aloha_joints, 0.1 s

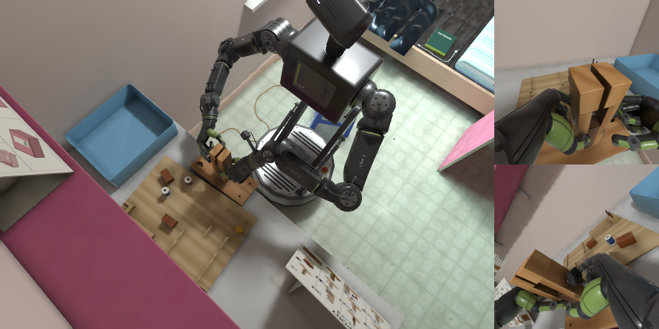R joints 2 45 -17 116 72 -25 63, 466 -135 152, 18 97 -17, 97 -20 -15, 39, tips 15 11 124, 15 87 125, 7 43 74, -10 40 66, -22 39 59. L joints 63 24 -78 110 29 -67 104, 482 -70 138, 4 -57 -82, -100 -8 0, 29, tips 18 -15 124, 21 -73 125, 7 -45 63, -10 -43 56, -22 -42 51. Torso joints 403. Base. Camera 741 265 1261, -27 -24 -93, -68 74 1
[1.108, 0.417, -1.356, 1.923, 0.508, -1.170, 1.810, 0.30, 0.018, -0.015, 0.124, 0.021, -0.073, 0.125, 0.007, -0.045, 0.063, -0.010, -0.043, 0.056, -0.022, -0.042, 0.051, 0.043, 0.791, -0.301, 2.026, 1.261, -0.438, 1.097, 0.40, 0.015, 0.011, 0.124, 0.015, 0.087, 0.125, 0.007, 0.043, 0.074, -0.010, 0.040, 0.066, -0.022, 0.039, 0.059, 0.403, 0.000, 0.000, 0.000]

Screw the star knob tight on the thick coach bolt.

[1.102, 0.411, -1.363, 1.911, 0.495, -1.166, 1.809, 0.15, 0.017, -0.056, 0.110, 0.020, -0.038, 0.112, 0.007, -0.045, 0.063, -0.011, -0.043, 0.056, -0.022, -0.042, 0.051, 0.034, 0.794, -0.300, 2.028, 1.255, -0.449, 1.109, 0.24, 0.015, 0.011, 0.124, 0.013, 0.071, 0.124, 0.007, 0.044, 0.073, -0.010, 0.040, 0.065, -0.022, 0.039, 0.059, 0.403, 0.000, 0.000, 0.000]
